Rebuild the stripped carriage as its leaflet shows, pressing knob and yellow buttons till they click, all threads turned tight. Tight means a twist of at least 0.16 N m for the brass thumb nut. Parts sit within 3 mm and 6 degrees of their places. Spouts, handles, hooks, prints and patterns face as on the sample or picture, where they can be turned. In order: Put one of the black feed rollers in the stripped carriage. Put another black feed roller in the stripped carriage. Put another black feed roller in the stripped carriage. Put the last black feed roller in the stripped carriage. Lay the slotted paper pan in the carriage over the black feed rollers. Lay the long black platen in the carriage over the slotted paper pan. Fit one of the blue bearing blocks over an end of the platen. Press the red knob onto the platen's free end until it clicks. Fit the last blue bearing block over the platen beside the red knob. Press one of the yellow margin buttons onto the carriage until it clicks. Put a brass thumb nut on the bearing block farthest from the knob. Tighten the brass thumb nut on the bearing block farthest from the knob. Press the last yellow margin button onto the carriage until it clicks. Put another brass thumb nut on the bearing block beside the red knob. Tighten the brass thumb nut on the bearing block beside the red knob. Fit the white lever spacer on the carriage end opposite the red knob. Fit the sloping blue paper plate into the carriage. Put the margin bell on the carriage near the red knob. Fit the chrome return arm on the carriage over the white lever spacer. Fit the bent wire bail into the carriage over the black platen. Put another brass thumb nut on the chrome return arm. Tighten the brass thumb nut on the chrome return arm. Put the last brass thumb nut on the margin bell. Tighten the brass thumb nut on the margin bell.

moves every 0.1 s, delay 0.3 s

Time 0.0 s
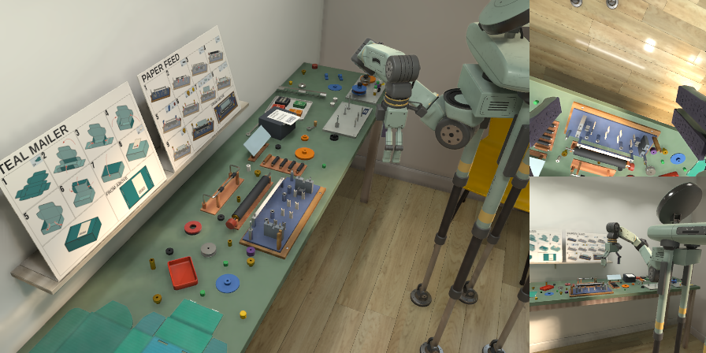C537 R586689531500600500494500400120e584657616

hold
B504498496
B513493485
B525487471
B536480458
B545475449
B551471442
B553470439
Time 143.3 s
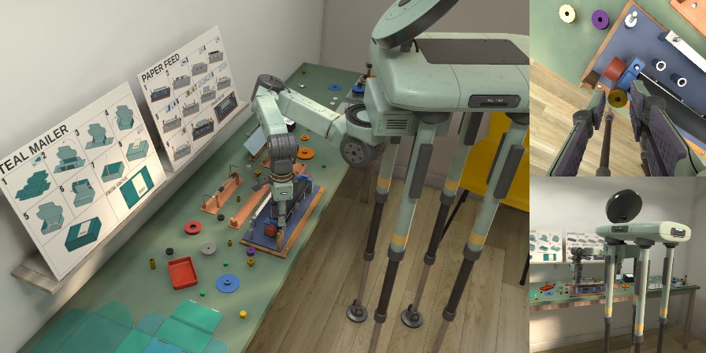C537 R510734508500600499464501593029e500681598

R500500500501450500500e498502499
R500500500501450501500
R500500500500448501500e500498500
R500500500500448500500e501497501
R500500501500449500500
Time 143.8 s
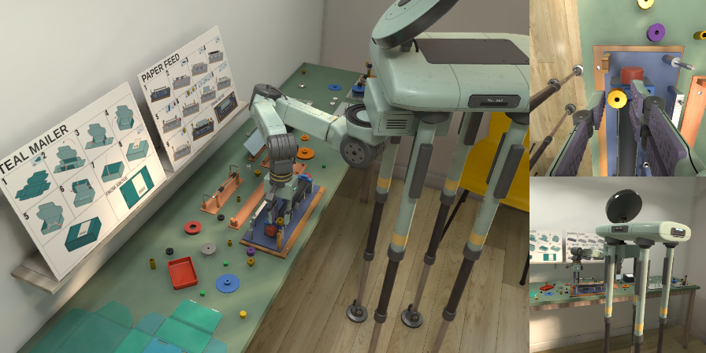C537 R510734508500600500403500524029e498687597

R500500500500449500500e501498501
R500500500500449500500
R500500500500449500500e499502499
R500500500500448500500e501496500
R500500500500451501500
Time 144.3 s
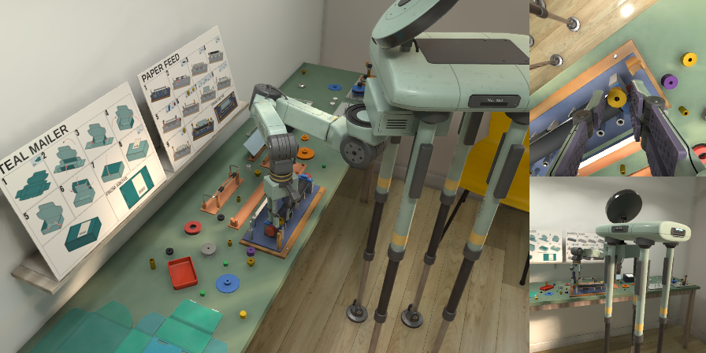C537 R510734508500600500425500434029e499687597

R500500500500457501500
R500500500500469500481e499501499
R500500500500494500500
R500500500500519500500
R500500500500537500500
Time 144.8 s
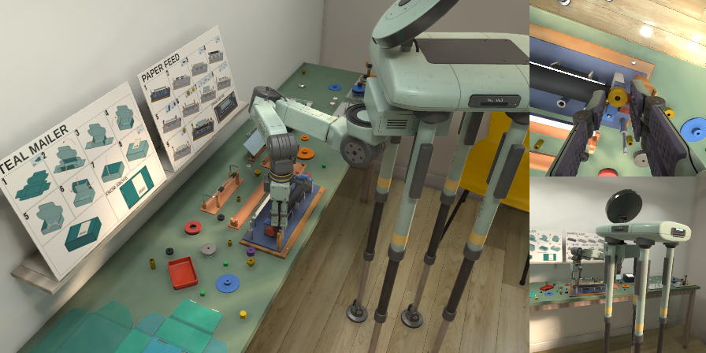C537 R510734508500600499497499400029e498688597

R500500499500548499500
R500500499500551499500
R500500499500551500500
R500500499500550500500
R500500499500552500500
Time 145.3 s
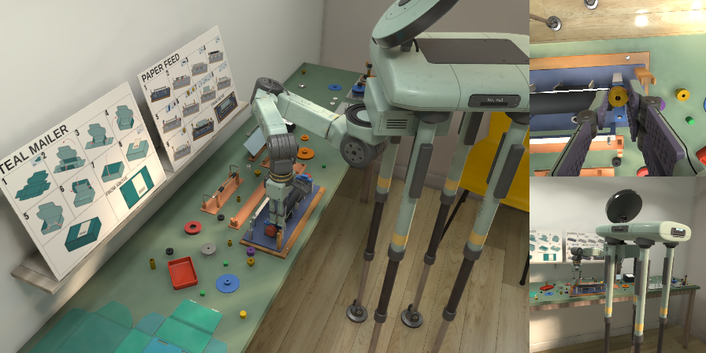C537 R510734508500600500435500424022e501679598

R500500499500553500500
R499500499500551500500
R499500499500551500500e502494500
R499500499500552500500
R499500499499552500500e499502500
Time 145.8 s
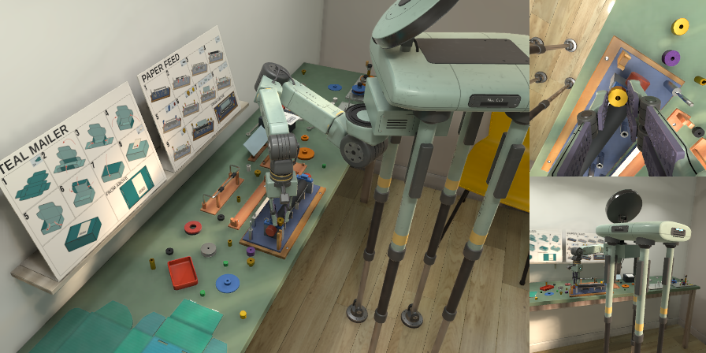C537 R510734508500600500400500508022e505667598

R499500499499551500500e500501501
R498500499500552500500e497506500
R498500499500552500500e499500500
R498500499500551500500e500499501
R498500500500551500500e501499501
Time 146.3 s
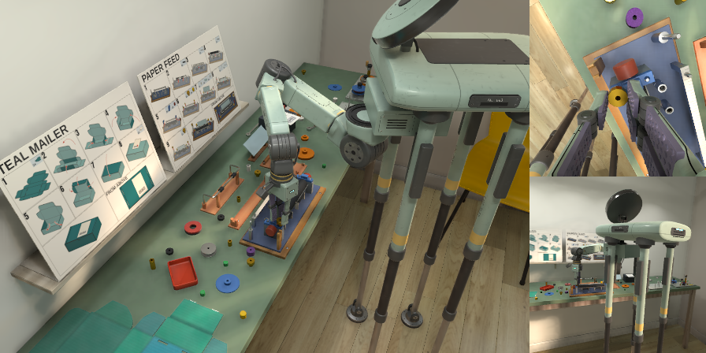C537 R510734508500600500451500587022e505667598

R498500500500551500500e499503501
R498500500500552501500e500500501
R498500500500551501500
R499500500500551500500e503493500
R499500501500543500500e499503501
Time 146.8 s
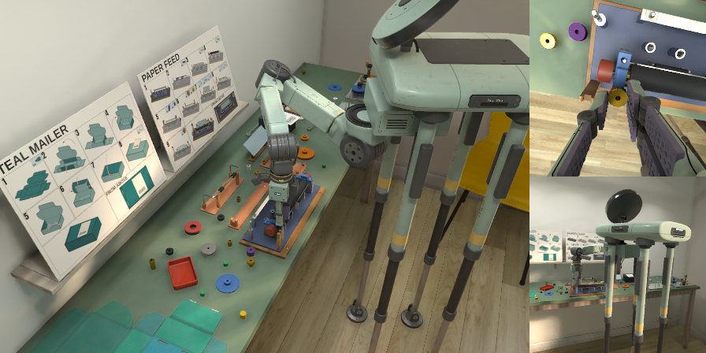C537 R510734508501600500542500591022e505667598

R499500501500533500500
R499500501500519500500
hold
hold
R499500501500487501510
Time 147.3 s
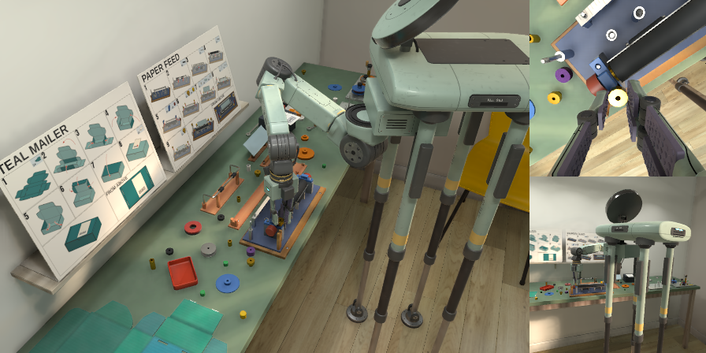C537 R510734508500600499590500543022e506664598

R499500501500472501507e494514501
R499500501500460500500
R500500500501452500500
R500500499501450501500e490522499
R500500500500450501500
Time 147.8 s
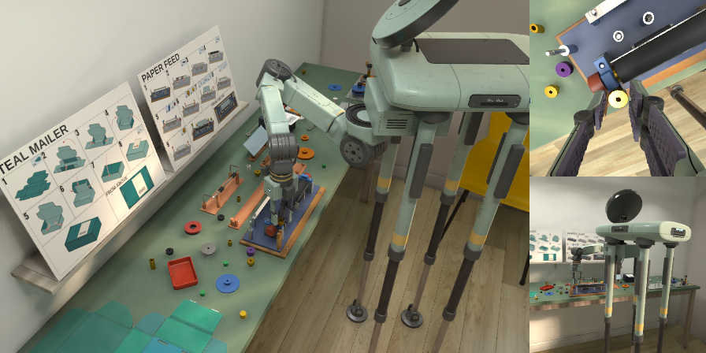C537 R510734508500600499570500572029e504669599

R500500500500449500500
R500500500500448500500
R500501500500448500500
R500501500500450500500e493521496
R500500500500449501500
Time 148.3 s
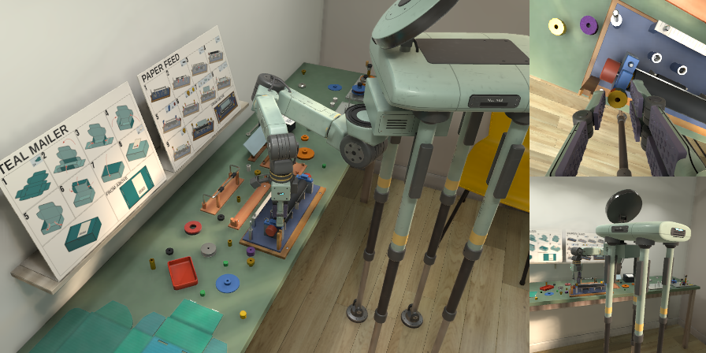C537 R510734508500600499482501598029e500681598

R500500500500448501500e498503499
R501500500501448500500
R501500500501450500500e498503499
R500500500500449500500e501496501
R500500500500449500500
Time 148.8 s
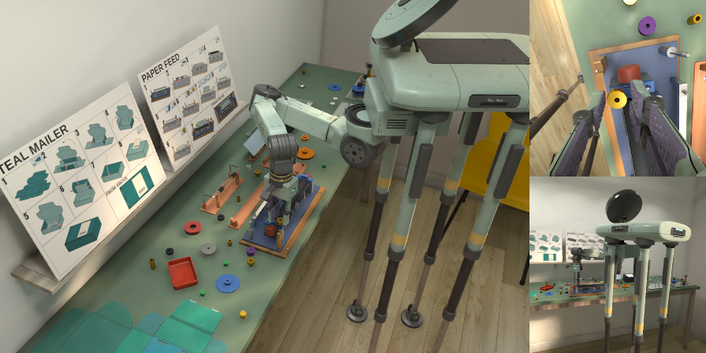C537 R510734508500600500409500542029e498687597

R500500500500448500500e501498502
R499500500500449500500e501496502
R500499500500448501500
R500500500500448500500e500499501
R500501500500448500500e501498501
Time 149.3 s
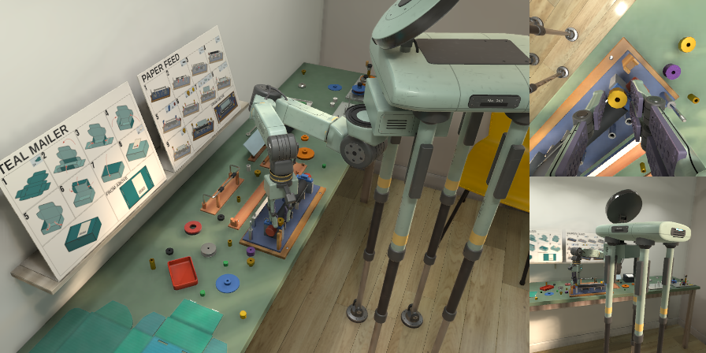C537 R510735508500600500414500450029e499686597

R500500500500450500500
R500500500500457500500e501496501
R500500500500469500481
R500499500500495500500
R500500500500519500500
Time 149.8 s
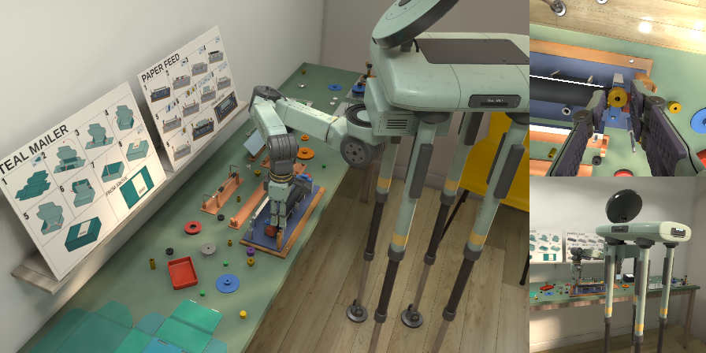C537 R510735508500600500487500401029e499687597

R500500500500537500500
R500500500500547500500
R500500500500551500500
R500500500500552500500
R500500499500552500500
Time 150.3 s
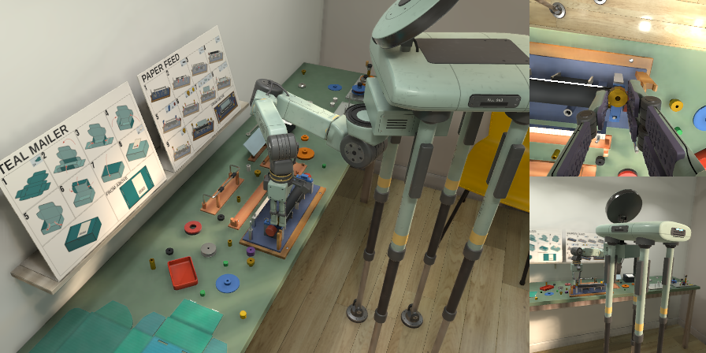C537 R510734508500600500452500412022e500681598

R499500499500552500500
R499500499500552500500
R499500500500552500500e506486500
R499500500500552500500e503494500
R499500500500552500500e499501500
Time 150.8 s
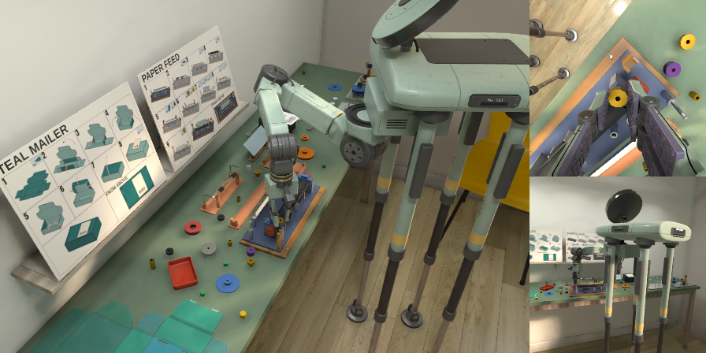C537 R510734508500600500401500489021e504669598

R499500499500552500500e499501500
R499500500500551500500e501497500
R499500500500551500500e500500500
R499500500500551500500e499501501
R499500500500552500500e498504501
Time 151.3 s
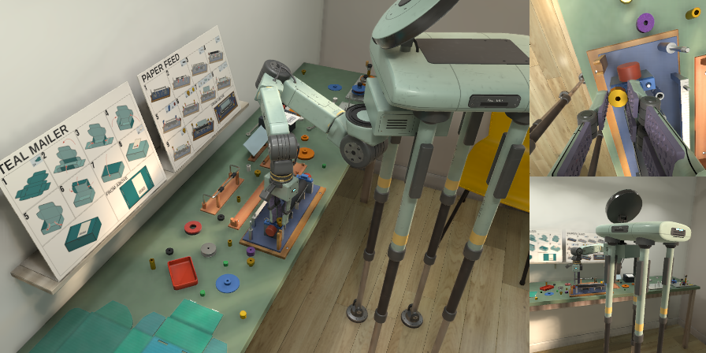C537 R510735508500600500435500576021e505667598

R499500500500552500500e501498501
R499500500500551500500e499501501
R499500500500552500500e501498502
R499500500500550500500e498504501
R499500500500550500500e500501501
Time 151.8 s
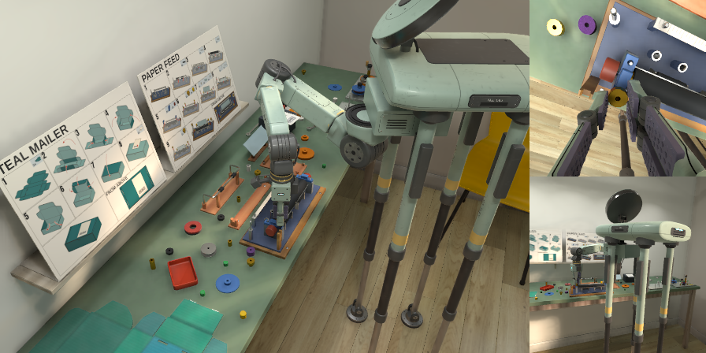C537 R510735508500600500526500597021e505667598

R499500500500543500500
R499500500500533500500
R499500500500519500500
hold
hold
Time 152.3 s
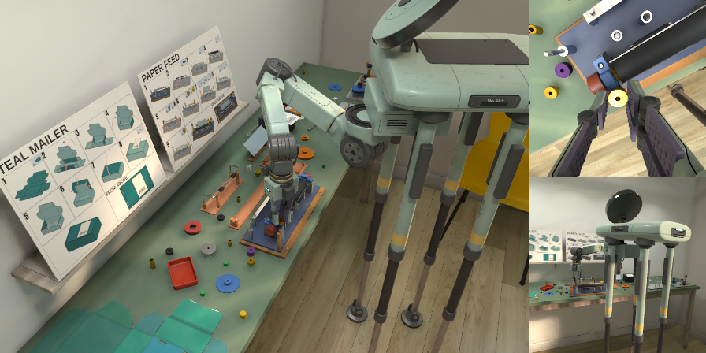C537 R510735508500600500588500547021e506664598

hold
R499500500500486500510
R499500500500470500507
R499500500500457500500e491522502
R500501500500449500500
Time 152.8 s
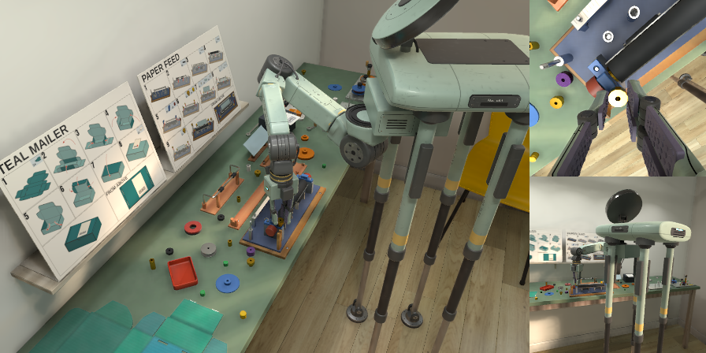C537 R510735508500600500588500548022e506664598

R501500500500446500500
R501500500500445501500
R500500500500446501500e491524499
R500500500500446500500
R500501500500446500500
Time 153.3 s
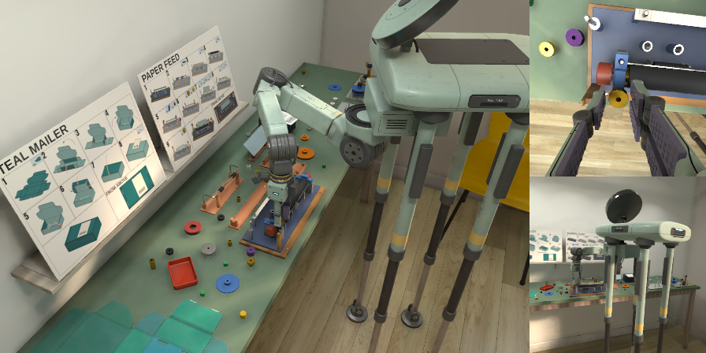C537 R510735508500600500513500599029e502676598

R500501500500445500500
R500500500500445501500
R500500500500445501500e499502499
R500500500501445500500
R500500501501448500500e499500499
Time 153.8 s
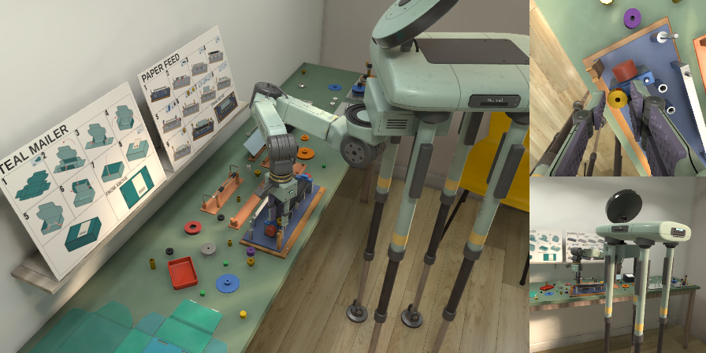C537 R510735508500600499423500563029e499687597

R500500500500454500500e501496501
R500500500500467500481
R501500500500493500500
R500500500500520500500
R499500500500540500500
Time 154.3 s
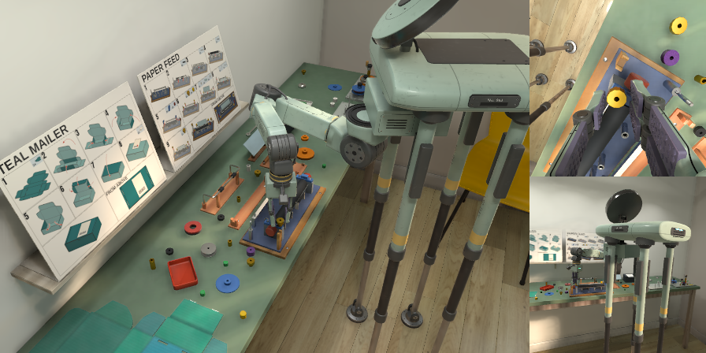C537 R510735508500600500402500482028e498686597

R499500500500552500500
R499499500500556500500
R499499500500556500500
R499499500500556500500
R500500500500479500500
